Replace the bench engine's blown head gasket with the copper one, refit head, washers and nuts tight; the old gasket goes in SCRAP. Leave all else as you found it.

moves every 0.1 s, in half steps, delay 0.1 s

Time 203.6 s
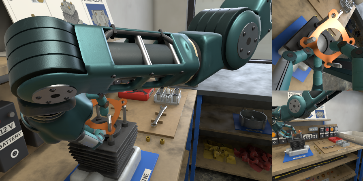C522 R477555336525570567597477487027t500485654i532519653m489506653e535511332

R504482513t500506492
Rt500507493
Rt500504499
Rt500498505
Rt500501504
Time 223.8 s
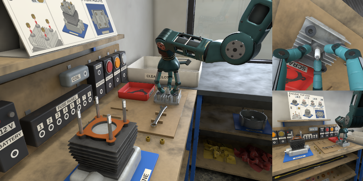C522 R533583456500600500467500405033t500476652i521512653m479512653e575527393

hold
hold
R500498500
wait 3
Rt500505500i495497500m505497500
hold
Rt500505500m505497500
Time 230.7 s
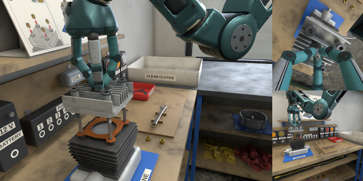C522 R480534345500600500594500466005t500489652i509505652m491505652e547514356

R501504501i469481472m531480472
R501504499i469481472m531480472
Ri469481472m531480472
Ri469480472m531480472
R501496501i469480472m531480472
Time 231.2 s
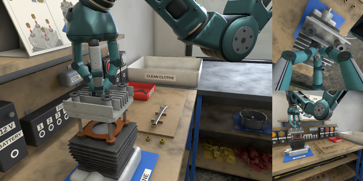C522 R479535345500600500594500466005t500489652i509505652m491505652e548515356

Ri469480472m531480472
Ri469480472m531480472
Ri469480472m531480472
R503494500i469480472m531480472
R503492500i469480472m531480472
Ri469480472m531480472
Ri469480472m531480472
Ri469480472m531480472
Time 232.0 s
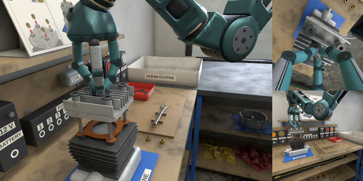C522 R480535345500600500594500466005t500489652i509505652m491505652e548515356

R501496501i469480472m531480472
R501504501i469480472m531480472
R501518501i469480472m531480472
R503528500i469480472m531480472
R503532500i469480472m531480472
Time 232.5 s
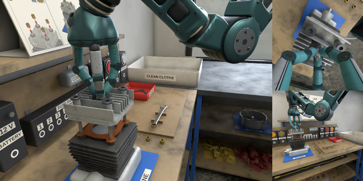C522 R480539345500600500594500466005t500489652i509505652m491505652e549516357

R503524500i469480472m531480472
R500512500i469480472m531480472
R500506500i469480472m531480472
R503504500i469480472m531480472
R503504500i469480472m531480472
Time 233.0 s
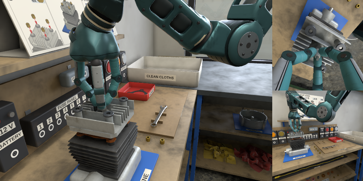C522 R480544345500600500594500466005t500489652i509505652m491505652e551518357

R501504501i469480472m531480472
R501506501i469480472m531480472
R501508501i469480472m531479472
R501504499i469480472m531479472
Ri469480472m531479472
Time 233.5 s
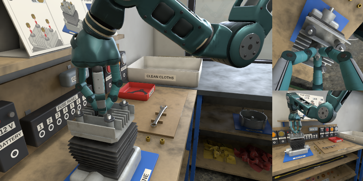C522 R480547345500600500594500466005t500489652i509505652m491505652e552518358

R501496501i469480472m531479472
R501496501i469480472m531479472
Ri469480472m531479472
Ri469480472m531479472
R501498501t500514492i483489488m517488488
Rt500501500i499500500m501500500
Rt500499500i501500500m499500500
Rt500499500i501501500m499501500
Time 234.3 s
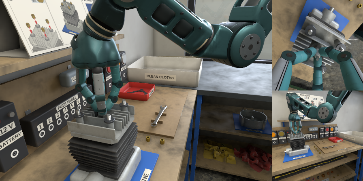C522 R480547345500600500594500466008t500487652i510506653m490506653e552518358

Rt500498499i501501499m499501499
Rt500498499i502501499m499501499
R501494499t500492499i507504499m493504499
R501482499t500494500i506504500
R500468503t500496501
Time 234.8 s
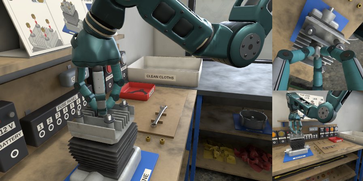C522 R480545345500600500594500466021t500480652i516509652m484509652e552518357

R501454510500502500500
R509460537500508500500m500500501
R520480576500512500500
R527498603500516500500
R531510610500518500500
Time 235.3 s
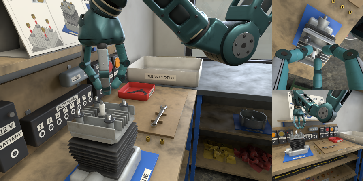C522 R483538359499600500591500459025t500479653i518510652m482510653e552519363

R534526605501518499500
R534548593501516499500
R531570576501516499500
R528586559500518500500
R523598542500518500500
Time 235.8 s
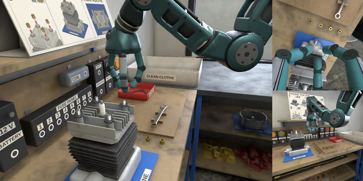C522 R493556383500600499582499443025t500480653i518510652m482510653e565526373

R516608527501518501500
R510612516501516501500
R506614508500516500500
R501600501500516500500
R500578500501512501500
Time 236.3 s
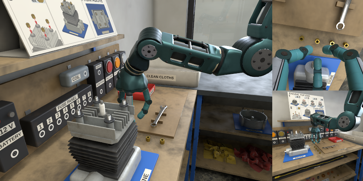C522 R495582386501600499573499432025t500480653i518510652m482510653e573529373

R500548500501508501500
R501520501
hold
hold
hold
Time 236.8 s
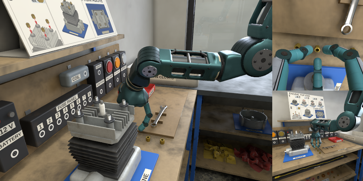C522 R495589387500600500571500429025t500480653i518510652m482510653e574529373

hold
hold
R499500499
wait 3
R500502500500520500500
R500504500500544500500
R499506499500564500500
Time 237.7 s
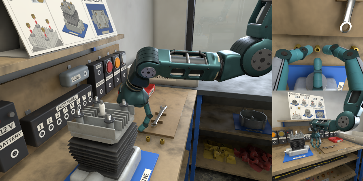C522 R495589386500600500559500419025t500480653i518510652m482510653e571528373

R499508499500576500500
R499508499501582499500
R499508499501582499500
R500510500500574500500
R500512500500562500500
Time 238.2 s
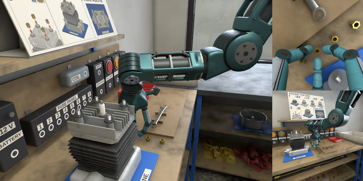C522 R495592386500600500484500401025t500480653i518510652m482510653e559523371

R500514500500538500500
R499514501
hold
R500502500
hold
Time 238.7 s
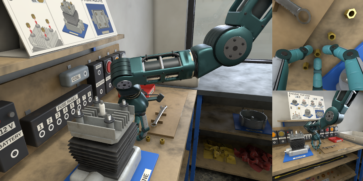C522 R495594386500600500474500404025t500480653i518510652m482510653e555521371

hold
Rt500505500i497498501m505497500
hold
Rt500505500i496498500m505497499
Rt500505500i495497500m506497500
Rt500505500i495497500m505497500
Rt500505500i495497500m505497500
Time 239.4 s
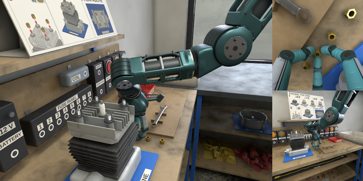C522 R495594386500600500474500403012t500486653i513508653m488507653e555521371

Rt500502499i497498498m503498498
Rt500505497i493496496m507496496
Rt500508495i489494493m511494493
Rt500509495i488493493m512493493
hold
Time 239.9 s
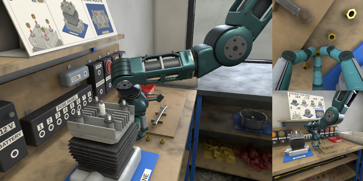C522 R495594386500600500474500403009t500488652i512507653m490506653e555521371

Ri489494494
hold
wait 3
R500494500
R500482500
R501460499500490500500
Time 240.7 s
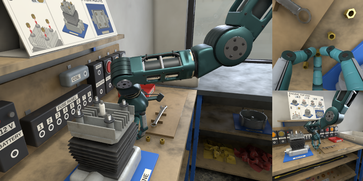C522 R495593386500600500474500403008t500488652i512507652m490506653e555521371

R501434499500472500500
R501410499500450500500
R500394497499432499500
R499388493501422499500
R496386487501418499500
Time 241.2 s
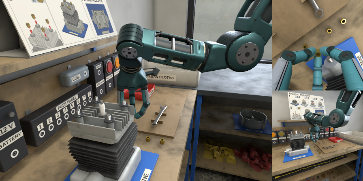C522 R495565385500600500530500405008t500488652i512507652m490506653e563525371

R493390473500418500500
R490396456500418500500
R487410436500418500500
R487424419500418500500
R490444405500418500500
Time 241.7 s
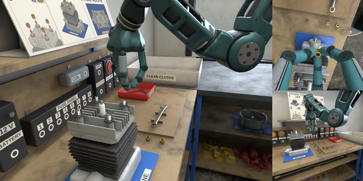C522 R492542371500600500584500446008t500488652i512507652m490506653e560524368

R495468397499420499500
R497492407499428499500
R500512432499444499500
R501518459497466500500
R501510484497486500500
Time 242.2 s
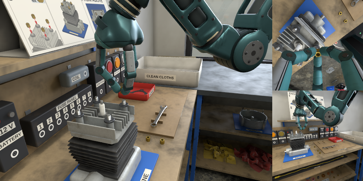C522 R491540350500600501600500500008t500488652i512507652m490506653e559523363

hold
hold
hold
R500506497
R500512497
